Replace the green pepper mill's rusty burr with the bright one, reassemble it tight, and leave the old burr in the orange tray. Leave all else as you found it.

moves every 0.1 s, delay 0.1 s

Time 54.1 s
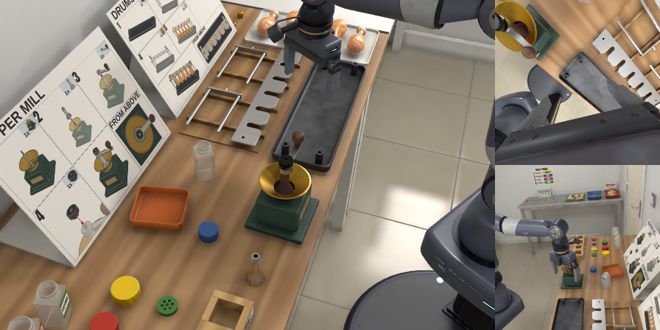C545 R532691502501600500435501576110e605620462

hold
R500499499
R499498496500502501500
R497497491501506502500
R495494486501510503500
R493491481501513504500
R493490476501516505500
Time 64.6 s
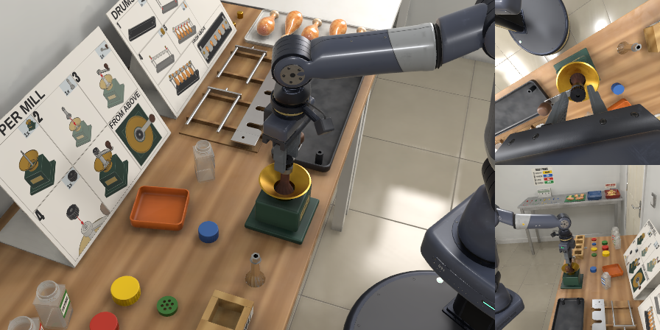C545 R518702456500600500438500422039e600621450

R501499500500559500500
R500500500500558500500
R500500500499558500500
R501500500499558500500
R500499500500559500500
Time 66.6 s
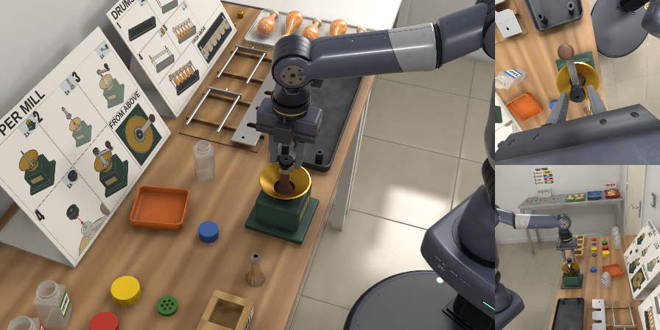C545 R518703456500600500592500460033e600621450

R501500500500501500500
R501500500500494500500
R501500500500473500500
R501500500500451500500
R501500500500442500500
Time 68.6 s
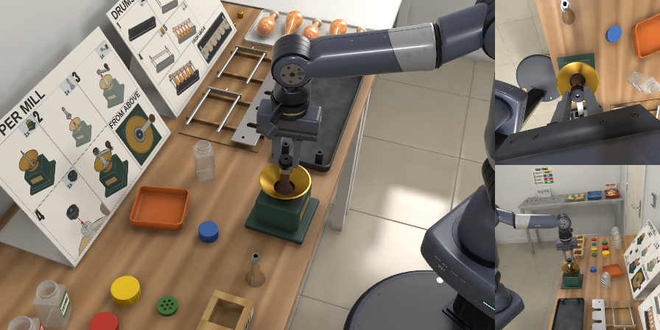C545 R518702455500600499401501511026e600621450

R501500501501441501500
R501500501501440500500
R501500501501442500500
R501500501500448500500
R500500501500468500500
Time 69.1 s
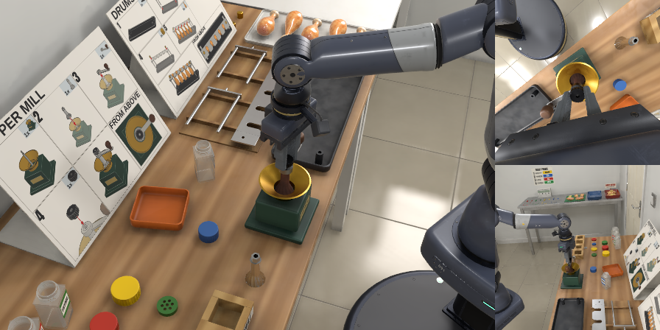C545 R518702455500600500447500415026e600621450

hold
hold
R500500500501500501513
hold
R500500500500500500500
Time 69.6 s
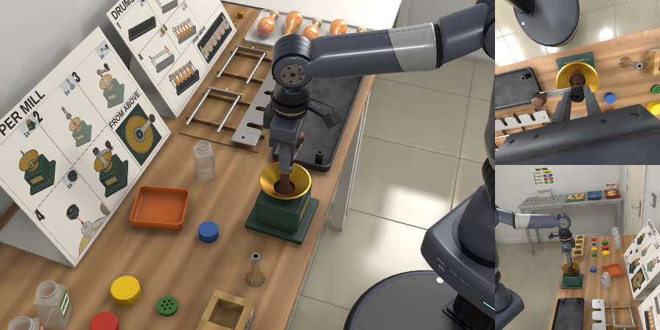C545 R518702455500600500473500404028e600621450

R501500500
hold
R500500500500516500500
R500500500500540500500
R500499500500555500500
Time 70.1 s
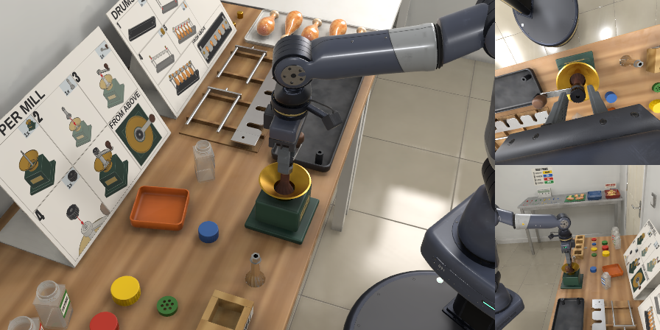C545 R518702455500600500464500407039e600621450

R501499500500559500500
R501500500500559501500
R500500500500559501500
R500499500499558500500
R501500500499559500500
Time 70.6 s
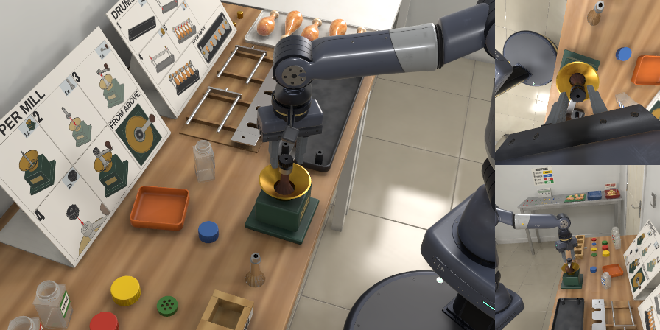C545 R518702455500600500401500488039e600621450

R501500501500559500500
R500499500500560500500
R500500500500559500500
R500500500499559500500
R501500500499559500500
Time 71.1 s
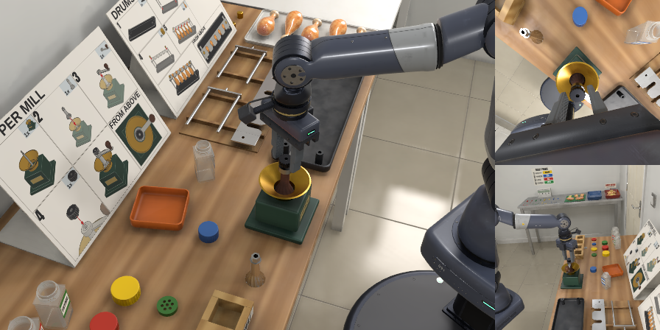C545 R518702455500600501446500584039e600621450

R501499500500559500500
R500499500500559500500
R500500500500558500500
R500500500500558500500
R501500500500559501500
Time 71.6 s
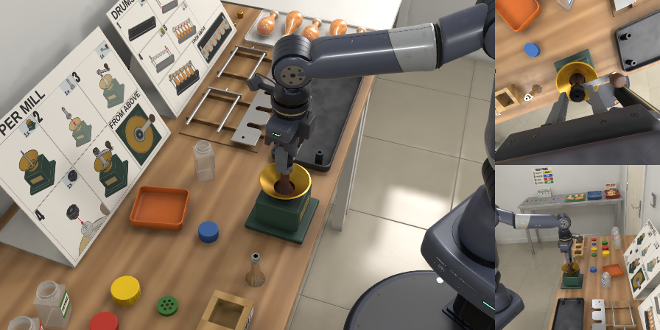C545 R518702455501600500553499585039e600621450

R501500500500559501500
R501499500499559500500
R500499500499558500500
R500500500500558500461
R500500500500543500500
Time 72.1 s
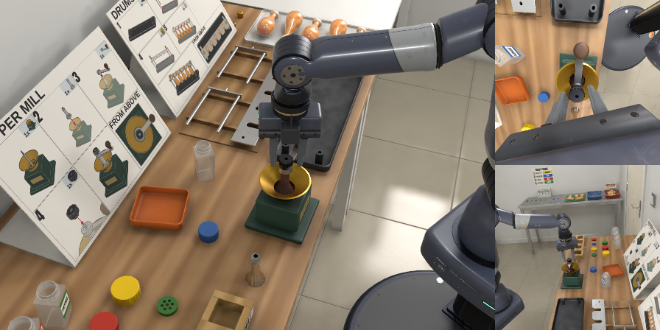C545 R518702455500600500599500489039e600621450

R500500500500520500500
hold
hold
R501499500500484500500
R501499500500460500500
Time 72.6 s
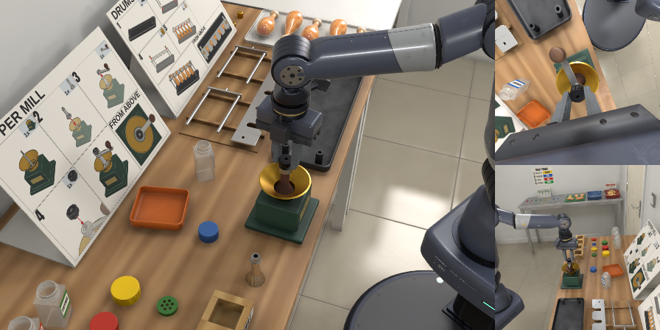C545 R518703455500600500588500452026e600621450

R501499500500446500500
R501499500500442500500
R501499500500441500500
R501499500500441500500
R501499500500441500500
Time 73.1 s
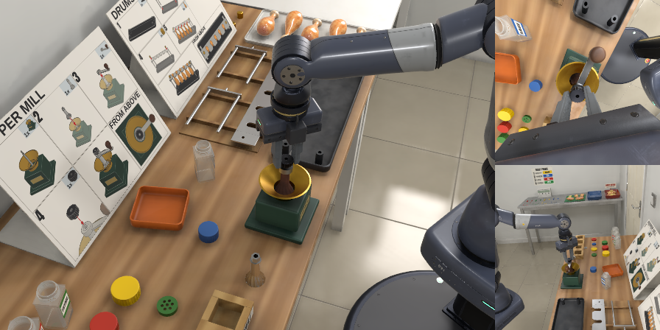C545 R518702455500600500590500543026e600621450

R501499500500441500500
R501499500500442500500
R501499500501441500500
R501499500501441500500
R501499500500441500500
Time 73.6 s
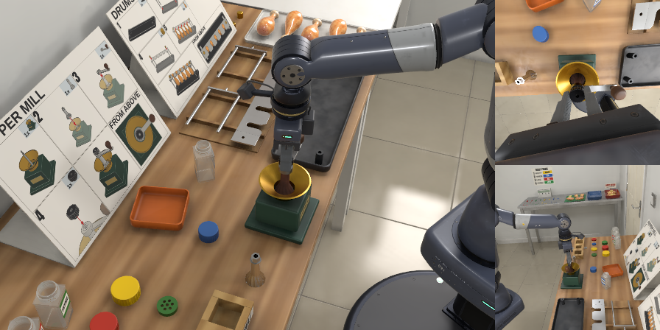C545 R518702455500600500500500600026e600621450

R501499500500441500500
R501499500501442500500
R501499500501441500500
R501499500500441500500
R501499500500440500500
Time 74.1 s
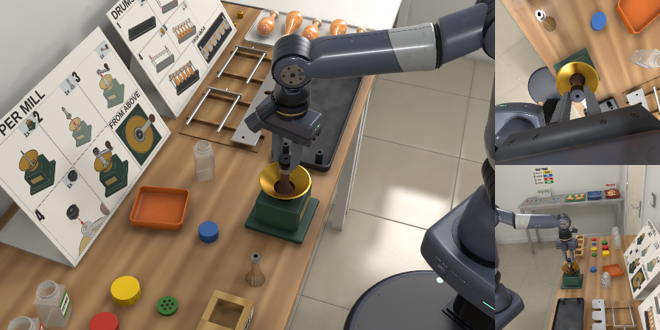C545 R518702455500600500410500544026e600621450

R501499500501441500500
R501499500501442500500
R501499500500441500500
R501499500500441500500
R501499500500441500500
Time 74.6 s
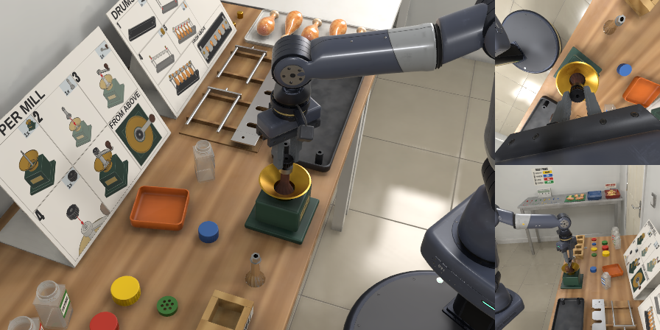C545 R518702455500600500422500438026e600621450

R501499500500457500500
R501499500500481500500
hold
hold
R501499500500500500512
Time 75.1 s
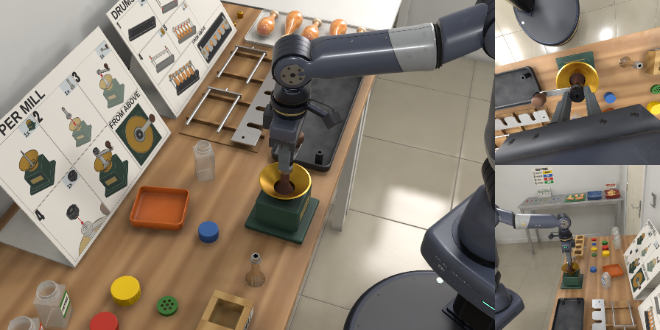C545 R518702455500600500473500404026e600621450

hold
hold
hold
R500500500500506500500
R500500500500528500500
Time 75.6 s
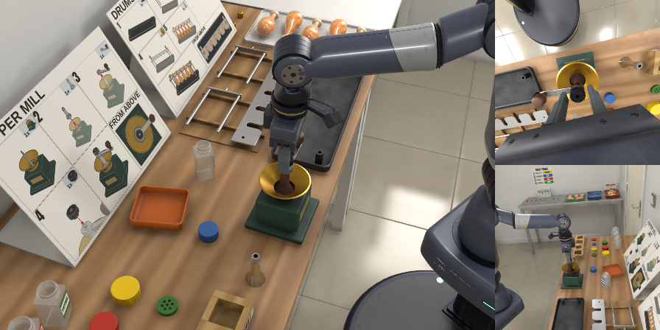C545 R518702455500600500473500404038e600621450

R501500500500549500500
R501500500500557500500
R500500500500559500500
R500499500500560500500
R500499500500559500500
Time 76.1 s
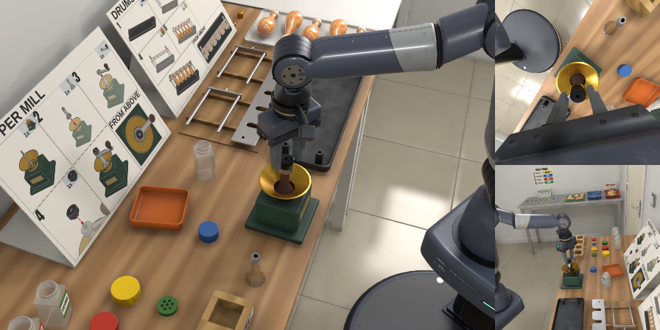C545 R518702455500600500410500456038e600621450

R501500500500559501500
R501500500500559501500
R501499500499559500500
R500499501499560500500
R500500501500560500500
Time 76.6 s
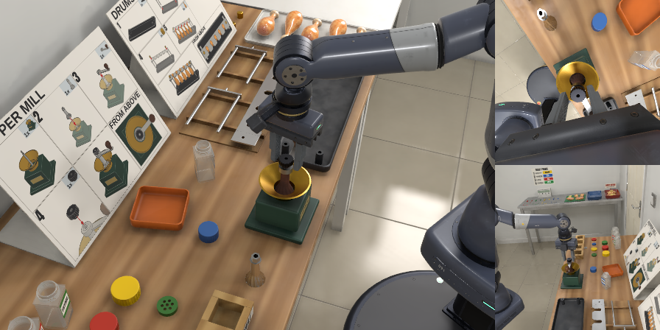C545 R518702455500600500421500561038e600621450

R500500500500559500500
R500500500499558500500
R501500500499560500500
R501499500500560500500
R500499500500558500500
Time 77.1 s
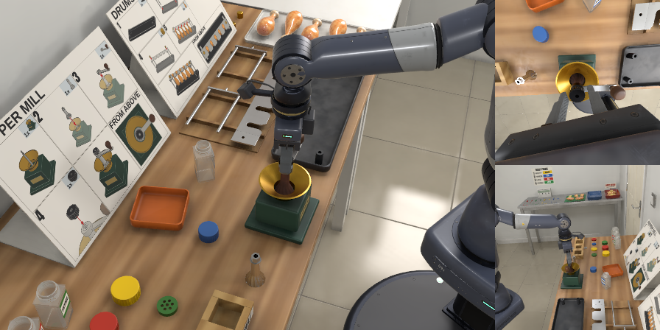C545 R518702456500600500523500597038e600621450

R500500500500559500500
R501500500500559500500
R501500500500559501500
R500499500500559501500
R500499500499560500500
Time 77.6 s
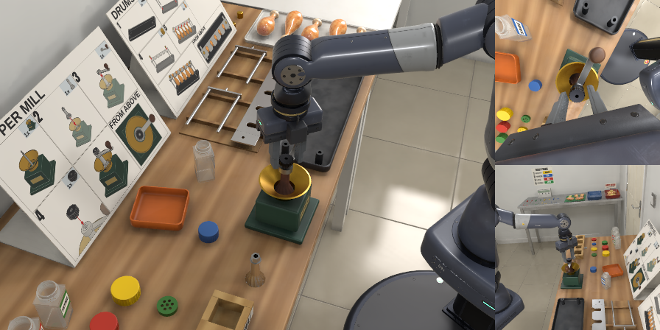C545 R518702456500600500597500523038e600621450

R500500500499554500461
R501500500500532500500
hold
R501499500500501500500
R501499500500494500500
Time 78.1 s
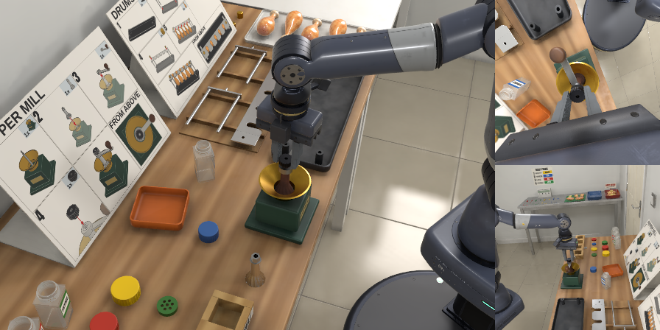C545 R518702456500600500588500452027e600621450

R501499500500473500500
R501499500500451500500
R501499500500442500500
R501499500500442500500
R501499500501441500500
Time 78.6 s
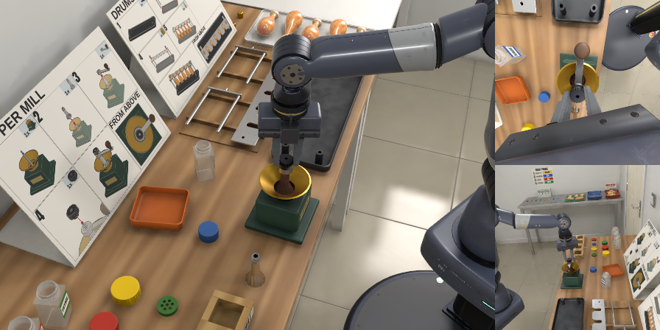C545 R518702456500600500599500511026e600621450

R501499500501442500500
R501499500500441500500
R501499500500441500500
R501499500501441500500
R501499500501441500500
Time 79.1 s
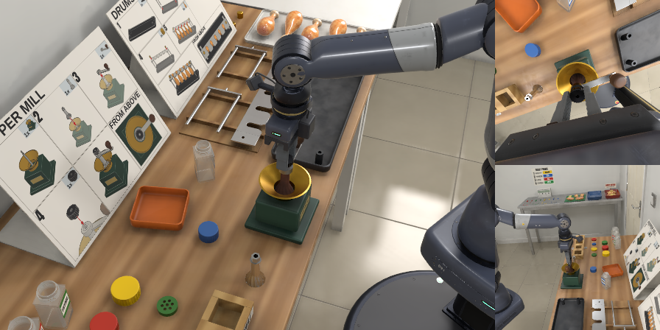C545 R518702455500600500533500594026e600621450

R501499500501441500500
R501499500501442500500
R501499500501442500500
R501499501501440500500
R501499501501441500500
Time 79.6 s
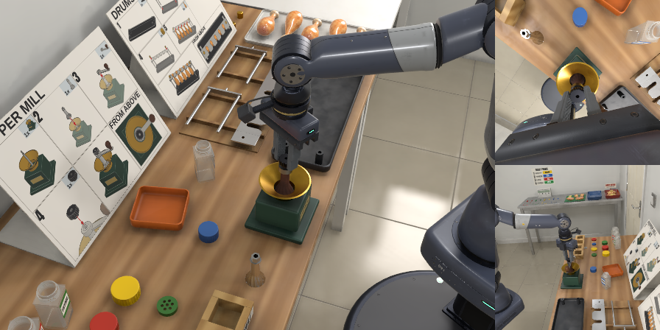C545 R518702455500600500429500571026e600621450

R501499501501441500500
R501499501501441500500
R501499501501440501500
R501499501501440501500
R501499501501441500500
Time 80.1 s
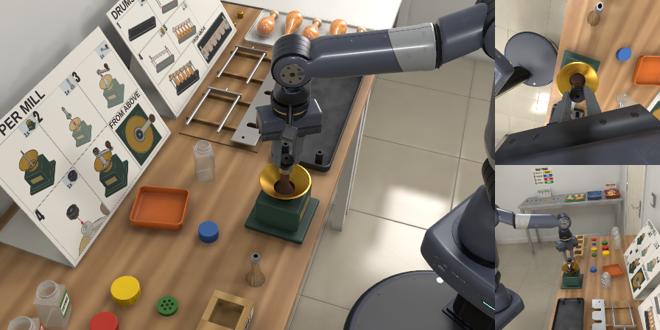C545 R518702455500600500406500466026e600621450

R501499500500442500500
R501499500500447500500
R501499500500468500500
R501499500500489500500
hold
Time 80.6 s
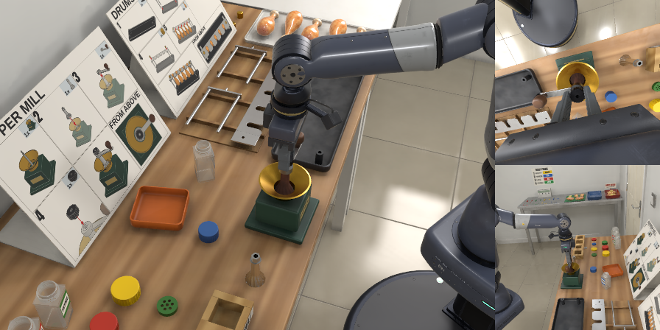C545 R518702455500600500472500404026e600621450

hold
R501499500500500500512
hold
hold
R500500501
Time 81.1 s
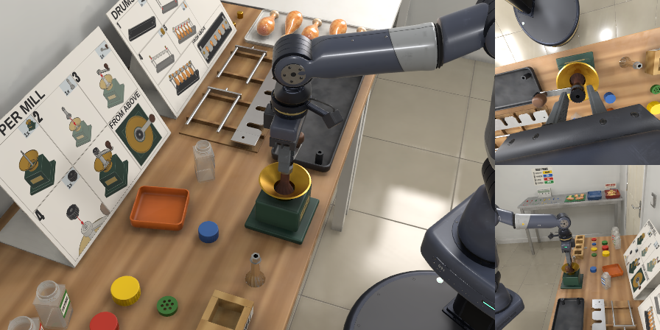C545 R518702455500600500473500404038e600621450

R500500501500506500500
R500500500500528500500
R500500500500548500500
R500500500500557500500
R501499500500559500500
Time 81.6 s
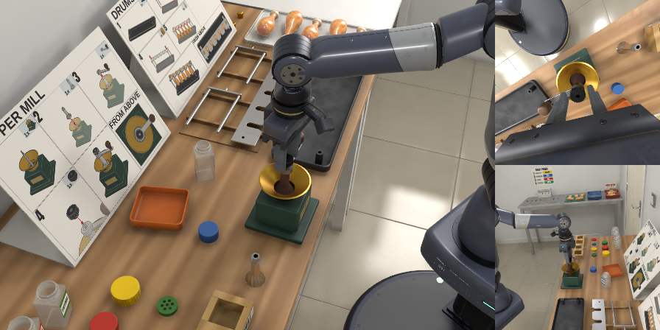C545 R518702456500600500438500422038e600621450

R501499500500559500500
R501500500500559500500
R500500500500559500500
R500500500500559500500
R500499500500560500500
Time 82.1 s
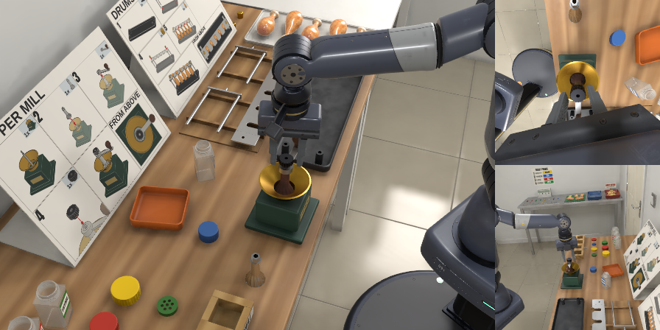C545 R518702456500600500402500521038e600621450

R501500500500559501500
R501500500500559501500
R500499500499558500500
R500499500499559500500
R500500500500560500500
